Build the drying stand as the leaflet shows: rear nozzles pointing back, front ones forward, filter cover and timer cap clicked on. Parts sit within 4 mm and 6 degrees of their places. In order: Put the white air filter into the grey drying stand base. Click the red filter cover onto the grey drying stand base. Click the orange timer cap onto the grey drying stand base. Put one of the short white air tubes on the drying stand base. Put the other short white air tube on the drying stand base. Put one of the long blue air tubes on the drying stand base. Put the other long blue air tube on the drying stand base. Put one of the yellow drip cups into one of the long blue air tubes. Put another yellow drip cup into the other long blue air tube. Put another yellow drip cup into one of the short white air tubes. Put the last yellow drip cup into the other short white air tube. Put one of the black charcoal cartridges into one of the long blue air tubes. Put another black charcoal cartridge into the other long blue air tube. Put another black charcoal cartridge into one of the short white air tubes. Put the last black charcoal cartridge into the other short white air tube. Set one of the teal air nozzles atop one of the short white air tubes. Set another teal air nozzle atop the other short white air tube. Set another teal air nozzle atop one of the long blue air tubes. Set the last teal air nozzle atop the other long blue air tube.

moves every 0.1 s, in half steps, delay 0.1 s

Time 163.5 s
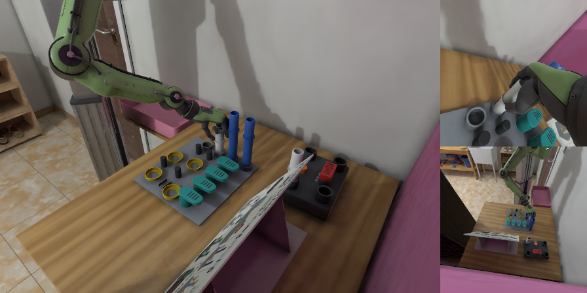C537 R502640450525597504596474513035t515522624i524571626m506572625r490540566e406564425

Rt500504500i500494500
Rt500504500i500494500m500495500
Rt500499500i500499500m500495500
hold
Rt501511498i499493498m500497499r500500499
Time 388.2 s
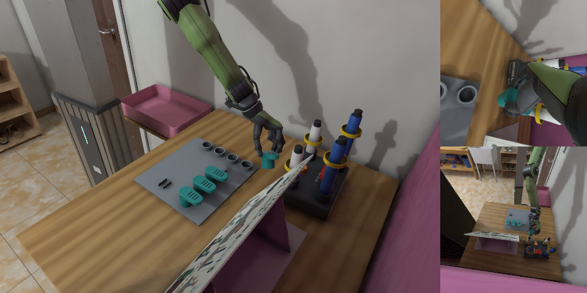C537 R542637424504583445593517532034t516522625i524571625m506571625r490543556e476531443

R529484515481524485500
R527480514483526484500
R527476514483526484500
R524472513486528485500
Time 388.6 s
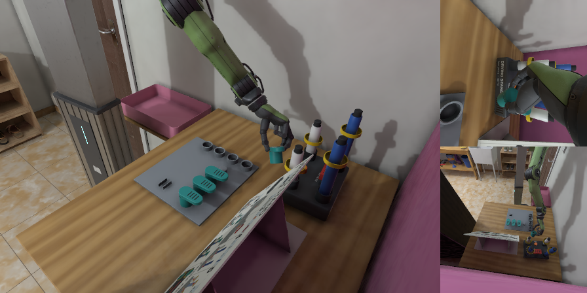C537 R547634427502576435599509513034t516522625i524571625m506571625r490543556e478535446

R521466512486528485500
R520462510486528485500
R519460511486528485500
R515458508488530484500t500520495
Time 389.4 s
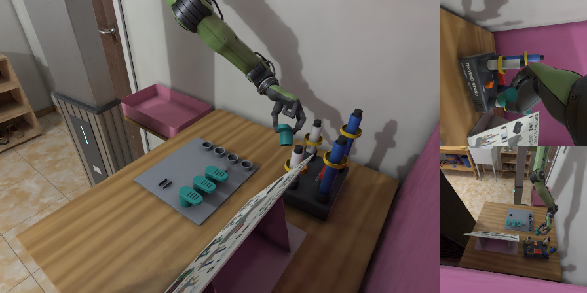C537 R554618430489563423595484473034t515522624i524570625m506571625r490543556e484540455

R504448503489530481500
R504446503489530481500
R501444502490530480500
R499444503489528478500
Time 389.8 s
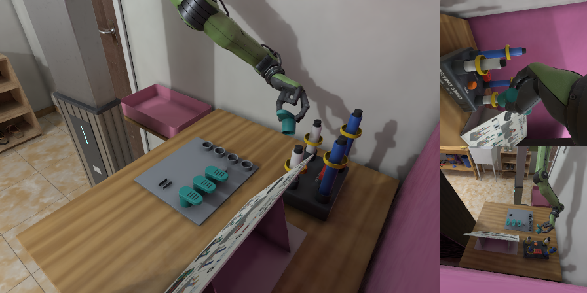C537 R555607431480560422584469455034t515522624i524570625m506571625r490543556e487540459

R496446502490528480500
R495450503491524482500
R495458503493520486500
R496468502495514489500
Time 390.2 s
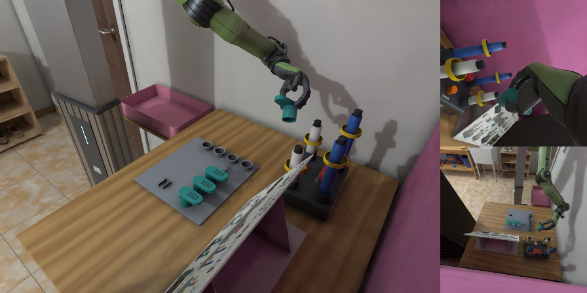C537 R554597431474557422569454444034t515522624i524570625m506571625r490543556e491539461

R496478502496510493500
R496488502498506496500
hold
hold
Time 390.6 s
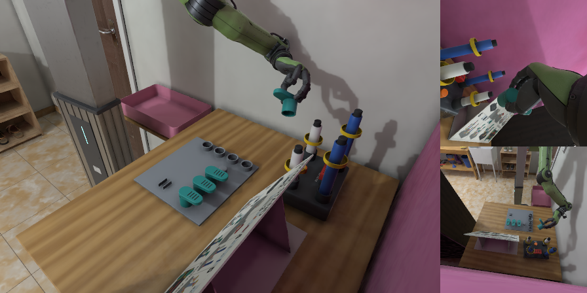C537 R554593432472557423563450440034t515522624i524570625m506571625r490543556e492538463

hold
B500500497
B500500486
B500500470
R498500496 B500500453
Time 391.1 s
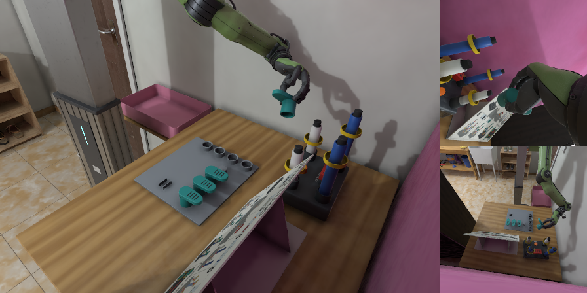C537 R552593428470557423561450439034t515522624i524570625m506571625r490543556e491538461

Rt502520495 B500500440
R497500495 B500500431
R498500497 B500500426
B500500425
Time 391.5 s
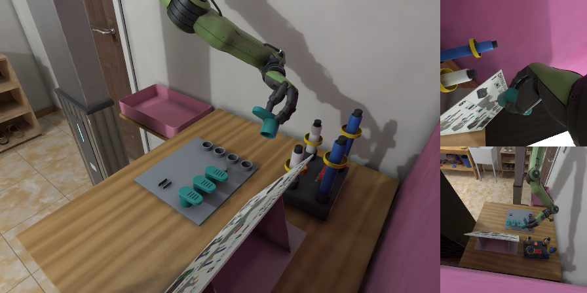C537 R534593400457556430550450429034t515522624i524570625m506571625r490543556e482538446

B500500427
R499498501 B500500433
B500500443
B500500455
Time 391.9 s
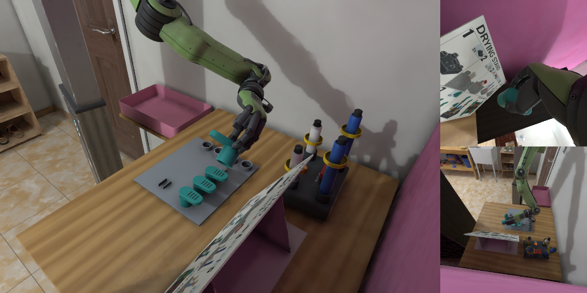C537 R508593373444557440535450421034t515522624i524570625m506571625r490543556e466538428

R500498503 B500500470
R502496504 B500500486
R504496505
hold
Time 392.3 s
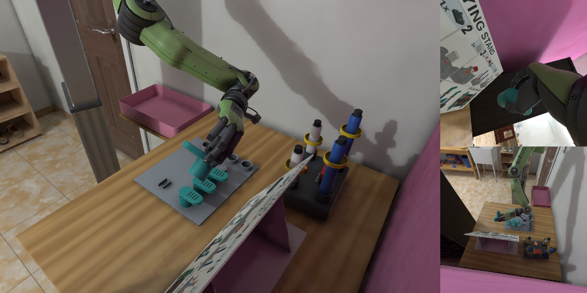C537 R497593364439557444528450418034t515522624i524570625m506571625r490543556e457538420

hold
hold
hold
hold
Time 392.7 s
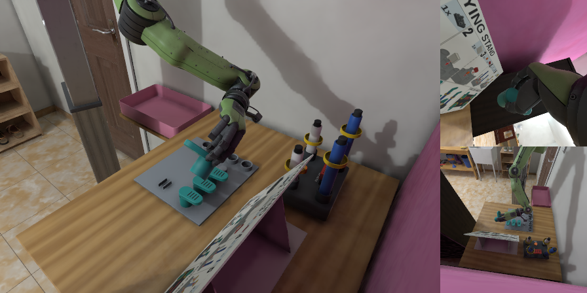C537 R498593365439557444529450418034t515522624i524570625m506571625r490543556e457538421

R500504500
R502514501e500516500
R499528502e500530500
R499542502e500540500
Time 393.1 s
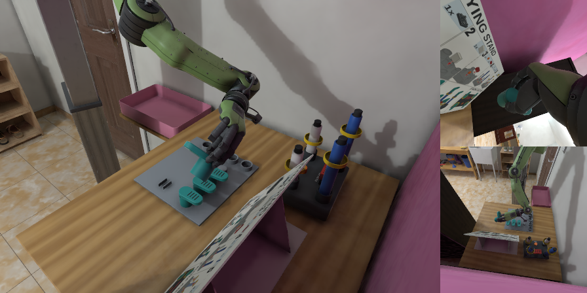C537 R498595365440557444529450418034t515522624i524570625m506571625r490543556e457539421

R500550500e499546502
R502556501e499550502
R502552501e500550503
R502550501e500548500
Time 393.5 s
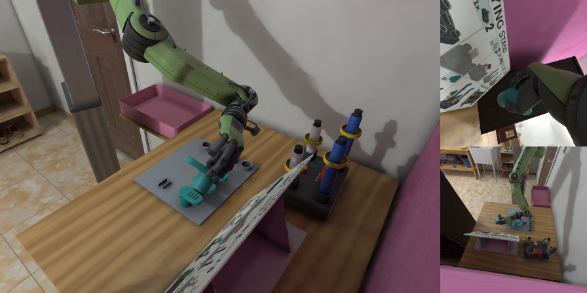C537 R498604365440557444529451418034t515522624i524570625m506571625r490543556e457548421

R500548500e500546500
R500550500e500548500
R500548500e500546500
R502550501e500548500
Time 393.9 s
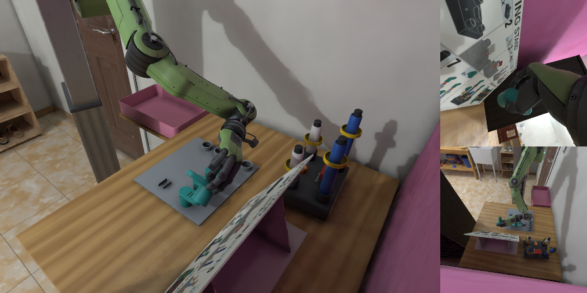C537 R498614365440557445529451418034t515522624i524570625m506571625r490543556e457558421

R503548500e500546500
R503548500e500546500
R502546501e500546500
R502548501e500546500
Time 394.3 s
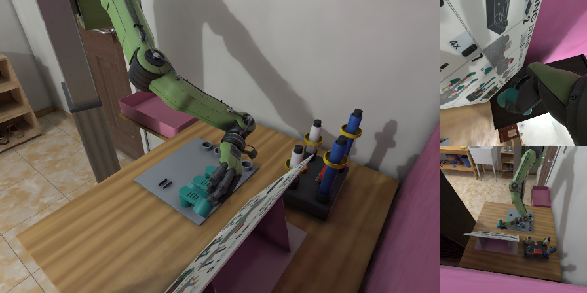C537 R498626365440558445529451418034t515522624i524570625m506571625r490543556e457568421

R502548501e500546500
R500546500e500546500
R500540500e501544498
R500528500e501534498
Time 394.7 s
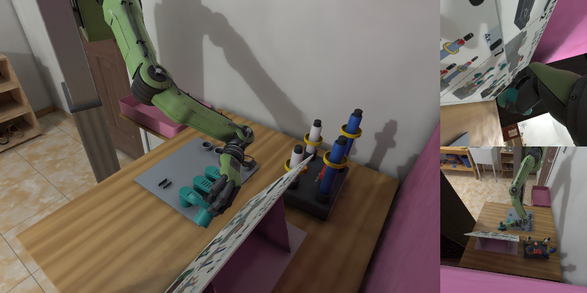C537 R498635365440557444529451418034t515522624i524570625m506571625r490543556e457578421

R502514501e501518498
hold
R499500502
hold
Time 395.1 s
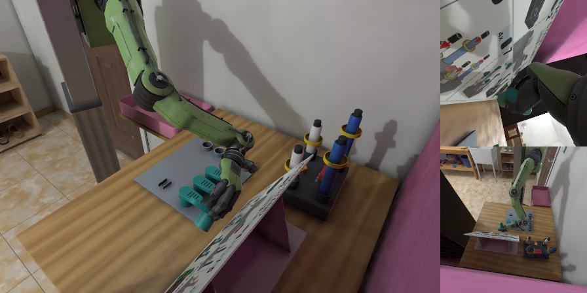C537 R498638365439557444529450418034t515522624i524570625m506571625r490543556e457583421

Rt503520495i498490498m499490496
hold
R502490497499502502500
R507472490498506503500
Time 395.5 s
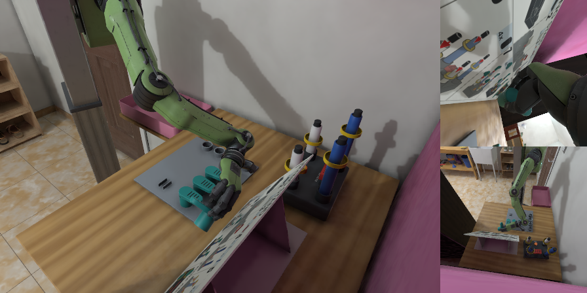C537 R498638365439557444529450418034t517522625i523571625m506571625r490543556e457583421

R515446484495512506500
R520422480496516509500
R524404481497520508500t500520495
R526396485499524504500
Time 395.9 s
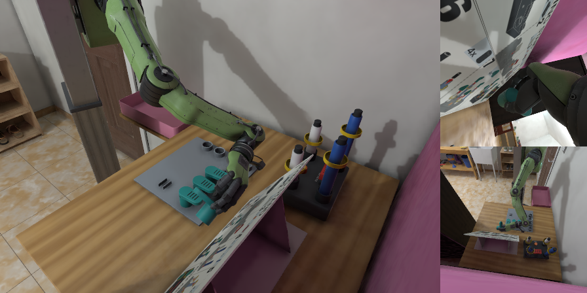C537 R501626361432552449524449417034t517522625i523571625m505571625r490543556e462579421

R527396490504524498500
R528404499508522493500
R530420507510518487500
R532436514512514481500
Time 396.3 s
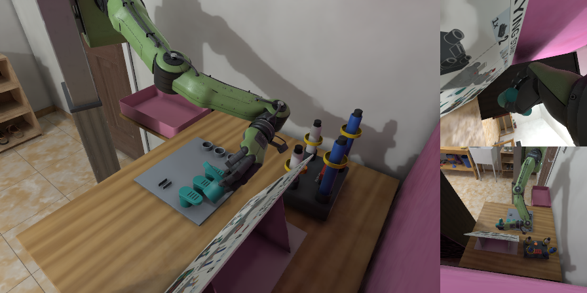C537 R507605360426556462508452412034t517522625i523571625m505571625r490543556e471570422

R537450517511512476500t499520495
R539462521510508473500
R540470523512506471500
R544476525510506470500
